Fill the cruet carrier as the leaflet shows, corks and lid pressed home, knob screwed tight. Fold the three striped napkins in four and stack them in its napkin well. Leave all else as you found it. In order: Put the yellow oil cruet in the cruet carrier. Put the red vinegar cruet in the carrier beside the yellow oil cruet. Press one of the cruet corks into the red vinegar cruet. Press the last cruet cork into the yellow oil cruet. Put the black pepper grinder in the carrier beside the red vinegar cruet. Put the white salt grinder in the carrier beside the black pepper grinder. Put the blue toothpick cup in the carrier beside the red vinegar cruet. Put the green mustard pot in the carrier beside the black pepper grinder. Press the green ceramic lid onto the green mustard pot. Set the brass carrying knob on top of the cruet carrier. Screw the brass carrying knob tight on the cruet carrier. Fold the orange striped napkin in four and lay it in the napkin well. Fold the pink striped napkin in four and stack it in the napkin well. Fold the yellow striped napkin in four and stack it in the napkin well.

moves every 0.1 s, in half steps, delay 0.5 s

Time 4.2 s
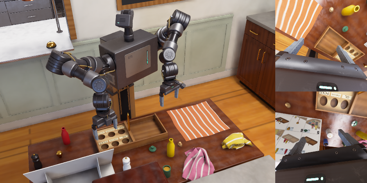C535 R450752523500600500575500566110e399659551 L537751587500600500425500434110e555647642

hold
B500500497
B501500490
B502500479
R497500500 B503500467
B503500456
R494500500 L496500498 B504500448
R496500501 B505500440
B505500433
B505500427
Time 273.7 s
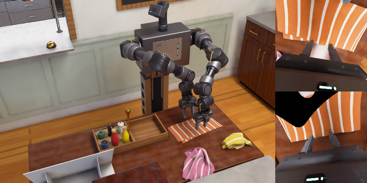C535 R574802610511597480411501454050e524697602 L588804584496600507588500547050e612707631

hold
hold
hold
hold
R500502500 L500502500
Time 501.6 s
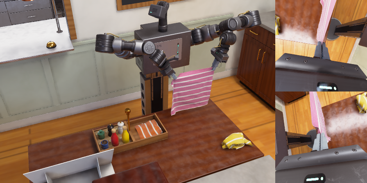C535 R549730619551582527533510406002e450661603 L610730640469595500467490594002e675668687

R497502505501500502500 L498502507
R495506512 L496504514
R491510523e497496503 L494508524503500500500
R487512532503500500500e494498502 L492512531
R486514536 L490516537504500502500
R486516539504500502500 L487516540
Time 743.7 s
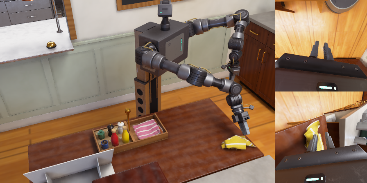C535 R651795560527569433525428435026e579718601 L657782683500600500487500599018e674684736

R442500457501510502500 B500500522
R444500459500510500500 L499500498 B500500521
R447500459500510500500 L499500496 B500500520
R449500462498510501500 L498500494 B500500518
R452498462498510501500 L499500493 B500500516
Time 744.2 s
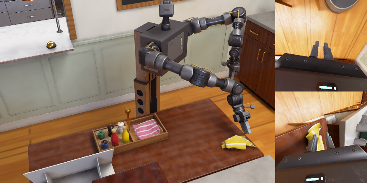C535 R653795561527569433525428436026e582716596 L660782696500600500478500597018e672684750

R456500467500508500500 L498500491500502500500 B500500514
R461500470500508500500 L499498490 B500500511
R465500474501506502500 L498498488500504500500 B500500508
R472500479500504500500 L500498487 B500500505
R476500481500504500500 L498500486500504500500
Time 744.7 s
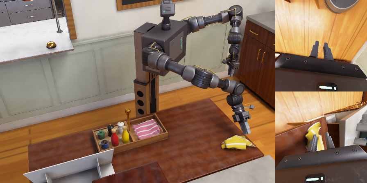C535 R652795560526569433525428436026e584714591 L661782705500600500471500596018e670684758

R483500486500504500500 L498500486
R485498489 L498500488
hold
R495500497 L500500497500502500500
hold
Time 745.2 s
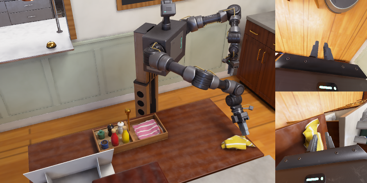C535 R648795558525569432524428435026e582714587 L661782706500600500470500595018e668684759

hold
hold
R500500500504500502500
R502500499508500504500
R503500497518500506500
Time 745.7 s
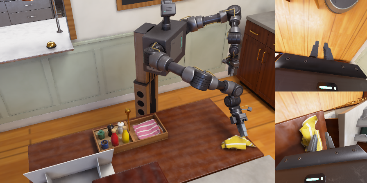C535 R646795556524569432523428435026e581713585 L661782704500600500471500596018e668684758

R503504497523500509500
R503504495529500509500
R505504496530500511500
R505504496530500511500
R504504499529500509500
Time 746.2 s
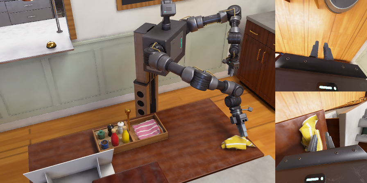C535 R646796555523573436524432431026e580713585 L661782704500600500471500596018e668684758

R502502499522500507500
R502500499515500505500
R500500500
hold
hold
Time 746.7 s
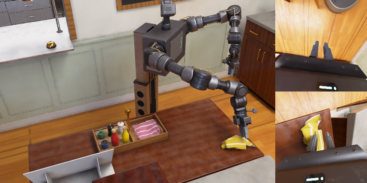C535 R647797555516588456529453417026e580712585 L661782704500600500471500596018e668684758

R500500500501502502500
R500502500503506500500
R500506500507510502500
R500508500510514502500
R498508501511518504500
R500508503510518502500
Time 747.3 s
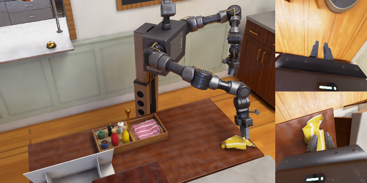C535 R647797554514591462530459414026e581712586 L661782704500600500471500596018e668684758

R498508501510516502500
R500510500510514502500
R499512498507510502500
R502512499
R500514497503500500500
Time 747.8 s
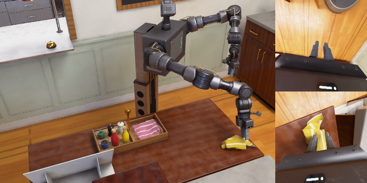C535 R647798554508594467521466408026e586715591 L661782704500600500471500596018e668684758

R500514497
R500516497
R502514499
R500512500
hold
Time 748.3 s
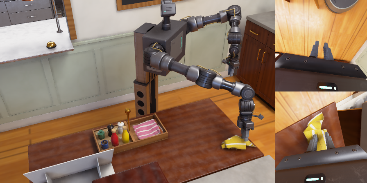C535 R647801554504596472514472405026e591719597 L661782704500600500471500596018e668684758

R500504500
hold
hold
hold
hold
